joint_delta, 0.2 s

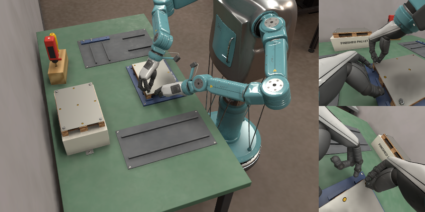R joints 87 0 -89 75 49 -66 57, 552 110 58, 0 0 -100, 90 43 0, 0, tips 15 41 124, 24 53 126, 6 58 126. L joints 75 65 -91 119 43 -26 91, 488 151 55, 0 -67 -74, -100 0 0, 44, tips 15 -7 125, 15 -87 126, 7 -44 74. Torso joints 290. Base. Camera 864 1145 1016, -24 -67 -70, -94 33 0

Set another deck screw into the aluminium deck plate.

R500502500500500501498499t500506498i500498500m500496498 L500500500500500500500499t500500500i500500500m500500500 B500500500
